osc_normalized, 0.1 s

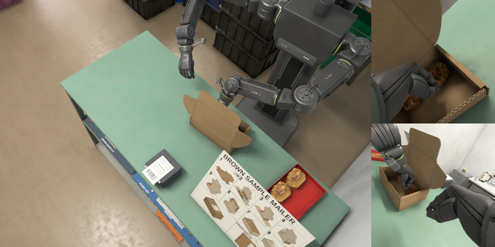R 468 -328 952, -3 37 -93, 91 40 13, 0, tips 13 35 104, 18 42 105, 3 41 104, -11 42 102, -23 44 92. L 522 -142 861, -9 0 -100, -99 6 9, 0, tips 12 -34 105, 18 -42 105, 3 -41 105, -10 -42 102, -23 -44 92. Base. Camera 1203 162 2084, -40 -27 -88, -63 78 4

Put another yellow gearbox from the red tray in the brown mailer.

[0.000, 0.000, 0.000, 0.000, 0.000, 0.000, 1.00, 0.000, 0.000, 0.000, 0.000, 0.000, 0.000, 0.000, 0.000, 0.000, 0.000, 0.000, 0.000, 0.000, 0.000, 0.000, -0.011, 0.044, 0.095, 0.000, 0.000, 0.000, 1.00, -0.006, 0.033, 0.007, 0.002, -0.033, 0.011, 0.000, -0.033, 0.007, -0.006, -0.032, 0.006, -0.007, -0.027, 0.000, 0.000, 0.000, 0.000]
